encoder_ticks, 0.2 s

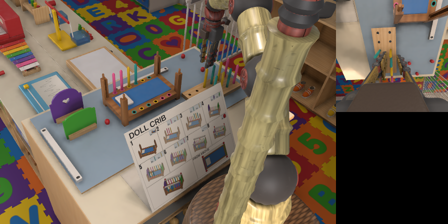R joints 29 44 17 59 0 59 -125, 694 -368 181, 1 0 -100, 100 10 1, 30. Torso joints 231. Base. Camera -199 460 1037, 58 -42 -70, -54 -84 5
2380,2551,2242,2717,2052,2722,627,30,231,0,0,2048

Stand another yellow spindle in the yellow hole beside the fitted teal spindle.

2388,2572,2253,2713,2048,2693,622,30,231,0,0,2048
